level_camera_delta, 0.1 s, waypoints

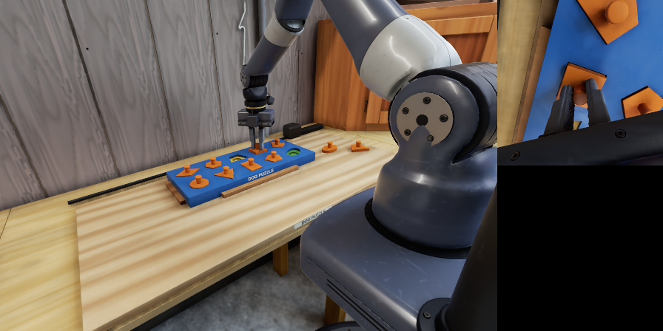R 11 305 805, 0 100 0, 94 0 -33, 17. Base. Camera 372, -3 42 91, 100 6 0

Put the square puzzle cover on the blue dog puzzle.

R500503500499501500497 B500500500
